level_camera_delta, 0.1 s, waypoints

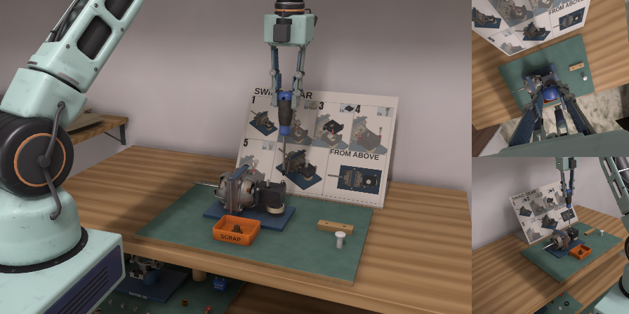R 114 228 1034, 0 100 1, 89 0 -45, 31. Base. Camera 533, 0 34 94, 100 0 0

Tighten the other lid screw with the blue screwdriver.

R499500500500442500469 B500500500
